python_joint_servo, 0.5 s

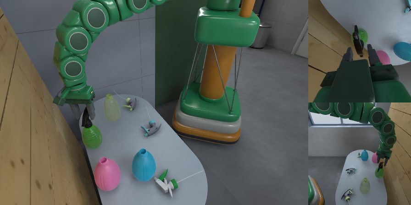R joints -65 33 5 1 2 25 131, 507 709 177, 0 0 -100, -97 -22 0, 47. Camera 113 1118 619, 22 -77 -60, -96 -27 0
arm.servo_j([-1.132, 0.584, 0.092, 0.019, 0.032, 0.438, 2.291])
arm.gripper.move(0.047)

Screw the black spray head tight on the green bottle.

arm.servo_j([-1.065, 0.552, 0.047, 0.050, 0.008, 0.428, 2.040])
